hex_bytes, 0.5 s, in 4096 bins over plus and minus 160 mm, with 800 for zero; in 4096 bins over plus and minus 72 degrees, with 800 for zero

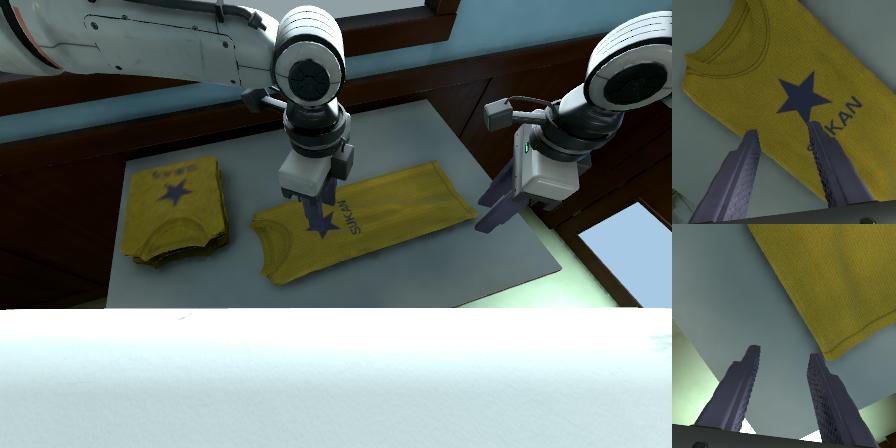R 271 381 241, 1 100 2, 35 -3 94, 47. L -24 380 244, 0 100 1, 35 -1 94, 47. Base. Head 0 60. Camera 1255, 0 87 50, 100 0 0

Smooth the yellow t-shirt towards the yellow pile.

B1A6B28C68127FDA109CC7C0AB78DF8087F8A0CA13800800800800800
